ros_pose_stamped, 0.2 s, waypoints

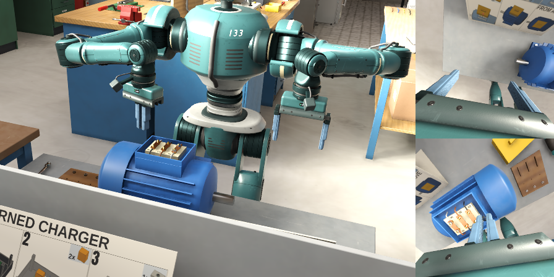R 405 -117 296, 0 -1 -100, -31 -95 1, 9. L 378 316 325, 0 -1 -100, 0 -100 1, 110. Base. Camera 1507 409 850, -86 -26 -44, -31 95 5
right_pose: {position: {x: 0.4046, y: -0.1174, z: 0.2962}, orientation: {x: 0.988, y: -0.156, z: 0.001, w: 0.004}}
right_gripper: {position: 0.0091}
left_pose: {position: {x: 0.3781, y: 0.3158, z: 0.3250}, orientation: {x: 1.000, y: 0.000, z: 0.000, w: 0.004}}
left_gripper: {position: 0.1100}
base: {forward: 0.0000, left: 0.0000, turn_left: 0.000}

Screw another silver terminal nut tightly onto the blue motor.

right_pose: {position: {x: 0.4141, y: -0.0800, z: 0.2935}, orientation: {x: 0.998, y: 0.059, z: 0.002, w: 0.001}}
right_gripper: {position: 0.0000}
left_pose: {position: {x: 0.3782, y: 0.3158, z: 0.3246}, orientation: {x: 1.000, y: 0.000, z: 0.000, w: 0.004}}
base: {forward: -0.0001, left: -0.0001, turn_left: 0.000}
